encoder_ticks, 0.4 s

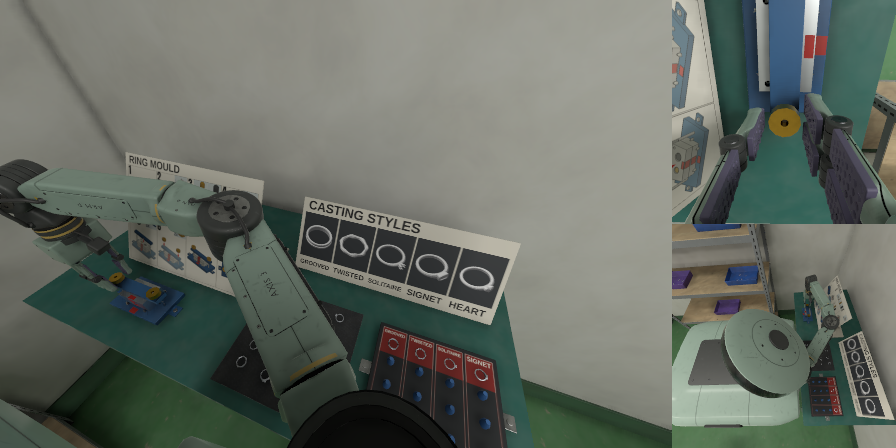R joints -47 99 -86 61 -85 98 -162, 365 631 878, 0 0 -100, -100 -2 0, 34. Torso joints 598. Base. Head 20 42. Camera 235 29 1334, 70 25 -67, 34 -94 0
1518,3170,1070,2746,1086,3159,199,34,598,0,0,2048,2275,2525

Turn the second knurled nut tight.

1517,3176,1058,2744,1098,3153,594,0,598,0,0,2048,2274,2524
